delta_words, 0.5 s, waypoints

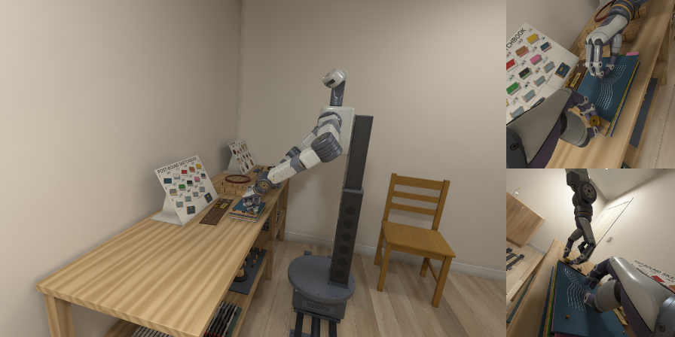R 25 540 1330, -32 74 -58, -36 -67 -65, 9, tips 15 37 122, 24 61 125, 7 61 125, -10 40 66, -21 39 59. L 25 534 1202, -1 100 -1, 62 0 -79, 15, tips 15 -30 124, 24 -60 125, 8 -58 125, -10 -43 56, -22 -41 51. Base. Camera 590, 1 25 97, 100 -5 0

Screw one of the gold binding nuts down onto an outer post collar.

R down 14 away 3 tipaway 1 open 35t499464503i500500500m500500500r500500500l500500500 L right 1 down 2 cw 37 tipright 1 close 14t506466485i497517493m497516492r500500500l501501501 B500500500
